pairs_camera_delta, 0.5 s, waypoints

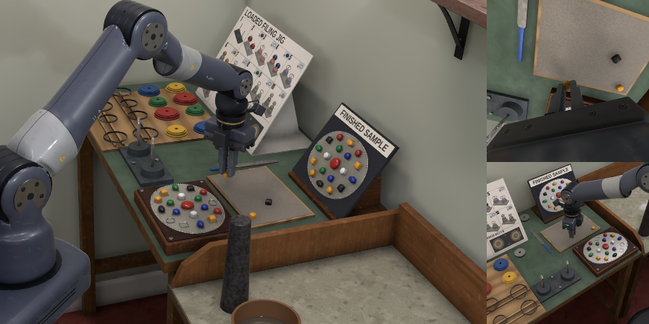R -38 19 1900, -7 88 47, 84 31 -45, 12. Camera 972, 7 -88 -47

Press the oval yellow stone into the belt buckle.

position x=-13 y=+15 z=-49 rotation rx=+1.5 ry=-18.2 rz=-9.7 grip=-12
